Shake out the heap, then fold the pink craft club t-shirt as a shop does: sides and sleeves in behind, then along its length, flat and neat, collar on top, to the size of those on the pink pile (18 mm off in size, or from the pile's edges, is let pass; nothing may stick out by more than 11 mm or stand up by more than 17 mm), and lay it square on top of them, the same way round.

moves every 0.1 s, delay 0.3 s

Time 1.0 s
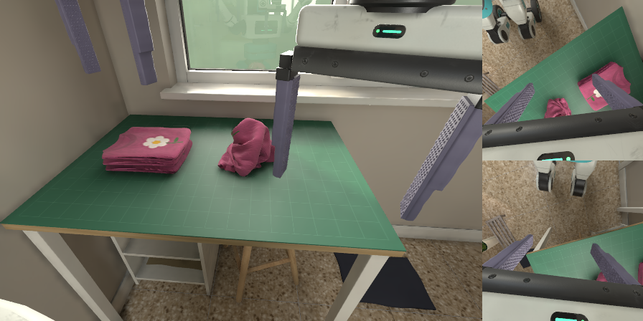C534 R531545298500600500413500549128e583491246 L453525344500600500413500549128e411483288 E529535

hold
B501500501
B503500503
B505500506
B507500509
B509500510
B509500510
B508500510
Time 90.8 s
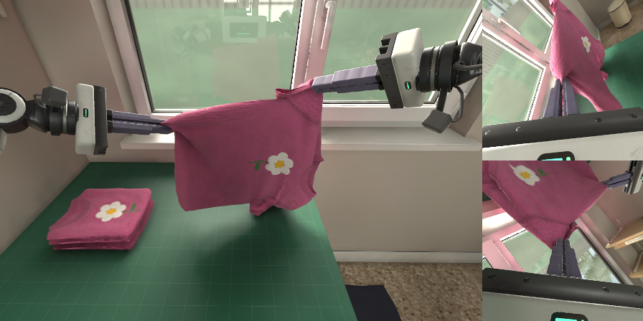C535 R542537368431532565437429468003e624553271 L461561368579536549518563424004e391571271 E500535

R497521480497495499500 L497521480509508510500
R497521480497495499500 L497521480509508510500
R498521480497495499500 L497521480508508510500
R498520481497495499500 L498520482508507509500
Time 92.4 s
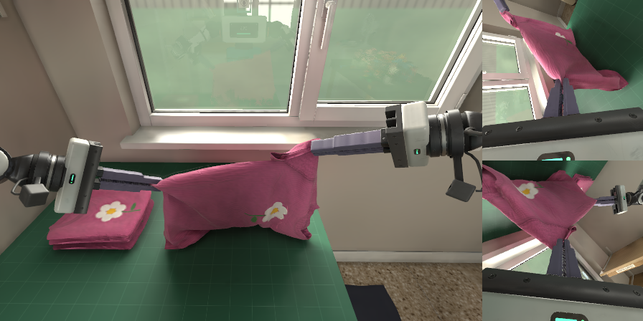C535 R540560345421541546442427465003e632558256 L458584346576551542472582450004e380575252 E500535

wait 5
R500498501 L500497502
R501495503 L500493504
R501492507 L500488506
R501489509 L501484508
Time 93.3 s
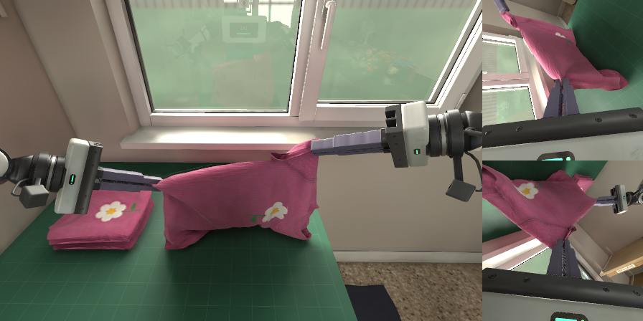C535 R539560345421541546442427465003e632558256 L458584346576550542472583451004e380576252 E500535

R501486511 L501481511
R502484513 L501479513
R502483514 L502479515
R502484515 L502481516
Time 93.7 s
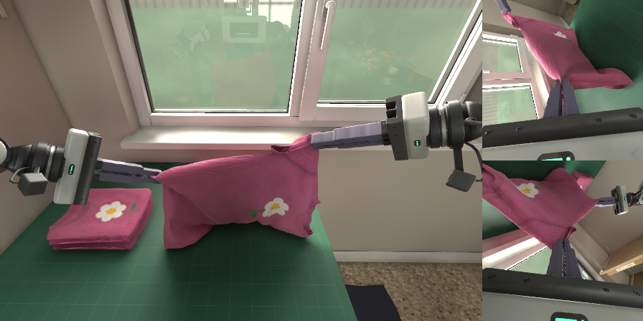C535 R540556349421541546442427465003e630557260 L458578349575550542472583451004e382574257 E500535

R501484515 L502485517
R501485515 L502487519
R502485516 L502488520
R502486517 L502490521
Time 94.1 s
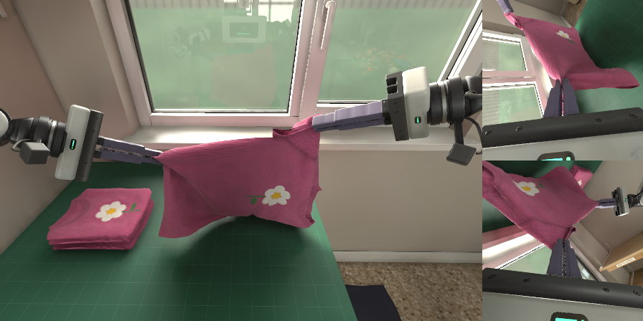C535 R541549355421541546442427465003e626556267 L459570355576550542472583451004e386571266 E500535

R502486517 L502491522
R502486517 L503492523
R502486517 L503493524
R502488517 L502493525
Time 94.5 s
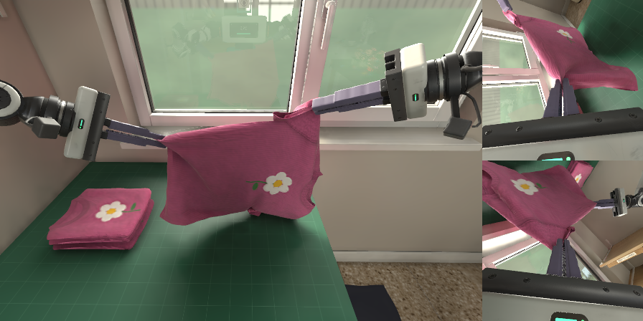C535 R541542362421541546442426465003e621553274 L460565364576550542472583451004e392568274 E500535

R501489516 L502496523
R501491513 L502498520
R501494509 L501498515
R501496506 L501498509
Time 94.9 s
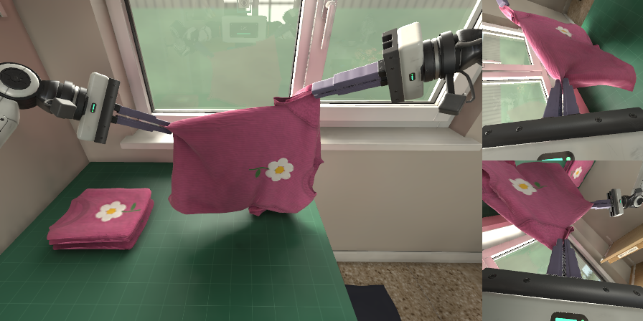C535 R542537368421541546442427465003e618550278 L461562374576550542472583451004e397564281 E500535

L501500504
R500499501
hold
hold
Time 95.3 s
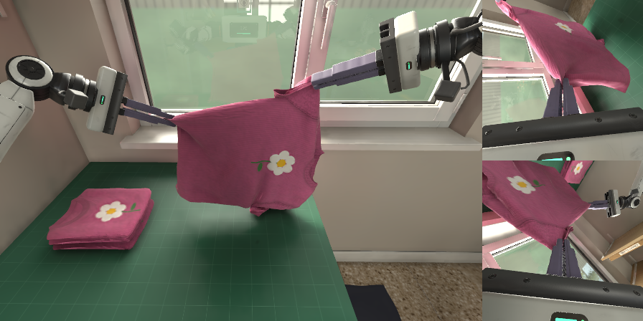C535 R542534373421541546442427465003e614548282 L462562380576550542472583451004e402561285 E500535

hold
hold
hold
hold
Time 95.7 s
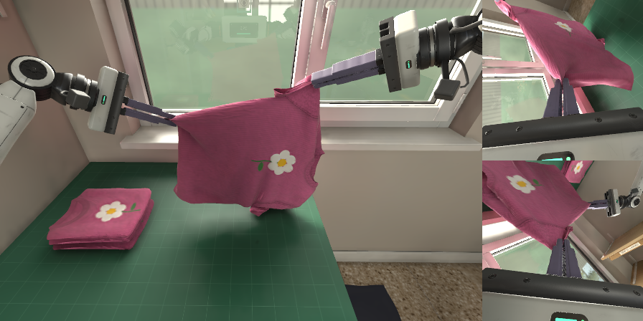C535 R542534373421541546442427465003e614548282 L462562381576550542472583451004e402561285 E500535

hold
hold
hold
hold
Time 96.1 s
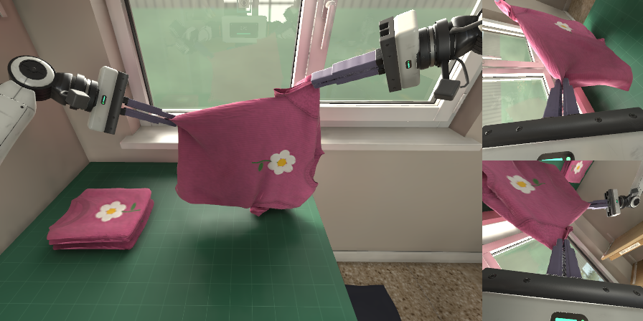C535 R542534373421541546442427465003e614548282 L462562380576550542472583451004e402561285 E500535

hold
hold
hold
hold
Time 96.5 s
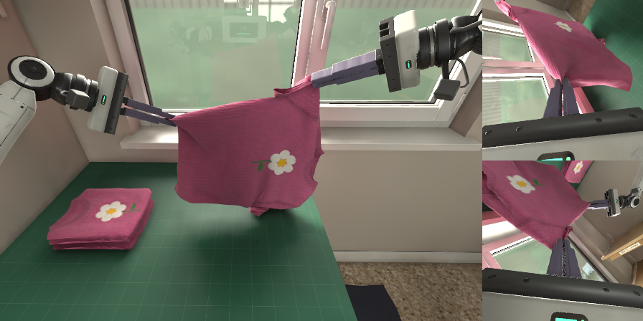C535 R542534373421541546442427465003e614548282 L462562380576550542472583451004e402561285 E500535

hold
hold
hold
R500497500500501501500 L500498501
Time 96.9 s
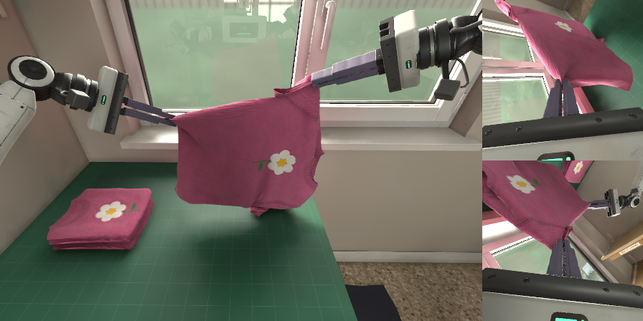C535 R542534373421541546442427465003e614548282 L462562380576550542472583451004e402561285 E500535

R500494501501502501500 L500496502
R501490502502504501500 L501493502
R501486503503505501500 L501490503
R501482505505507501500 L501487505
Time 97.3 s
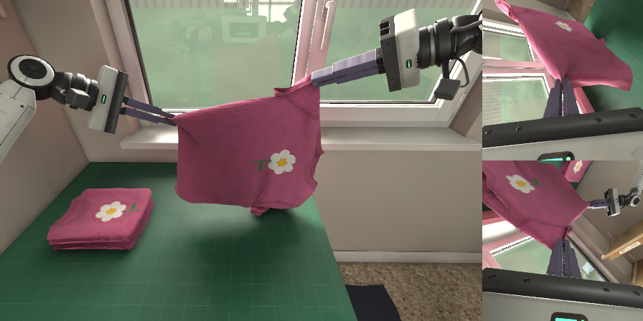C535 R542533373422540547442426466003e614548281 L462561381576550542472583451004e403560286 E500535

R502479508505508501500 L502486506
R502479510505508501500 L503485507
R501480511505509501500 L502486508
R501481513506509502500 L503486508
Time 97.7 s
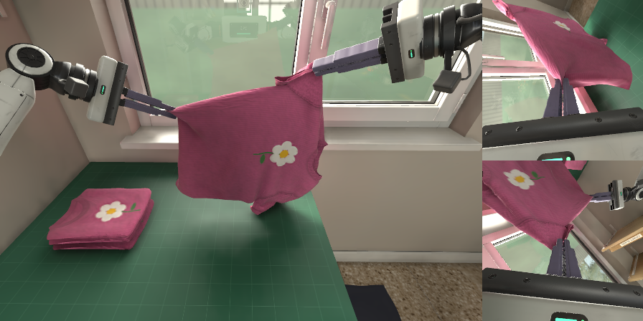C535 R543526375426536557439427467003e616546281 L463556383576550542472583451004e405556288 E500535

R502483514506509502500 L503487509
R502486514504508501500 L503488510500499500500
R502487514503508500500 L503489511500497500500
R503488517502507500500 L503490511500496500500
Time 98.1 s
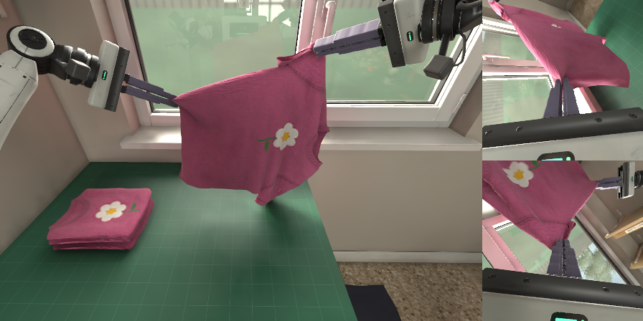C535 R543518381433529569437429469003e615544281 L464550387576550542472583451004e409550292 E500535

R503489519501506500500 L503490512501495500500
R503490522500506500500 L503491514501494500500
R503491524500506500500 L504491515500495500500
R504493526500506500500 L504492515500495500500
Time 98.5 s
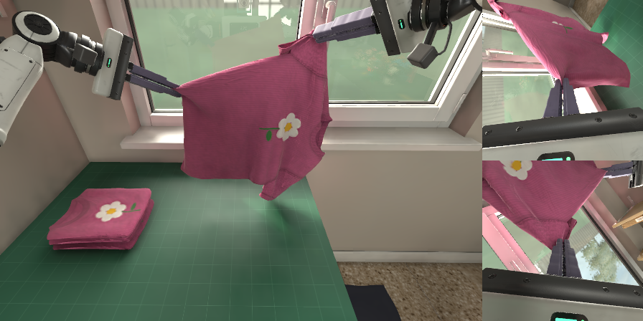C535 R544512388441527576434429474003e612540284 L465545391573550546475583449004e412546294 E500535

R505494527500505500500 L504493515500495500500
R504495525501505500500 L503495513500495500500
R503496521501504500500 L503496511501496501500
R503498515500503500500 L502497508501497500500
